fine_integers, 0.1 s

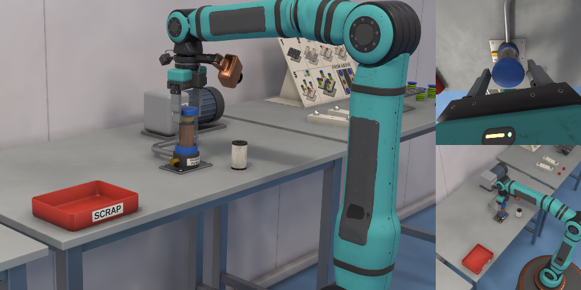R 590 65 138, 0 0 -100, 35 -94 0, 79. Camera -866 1120 530, 76 -60 -25, -62 -79 2
59006,6482,13769,30904,5515,-32,7900

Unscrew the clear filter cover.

58973,6528,13275,30908,5482,-23,7900
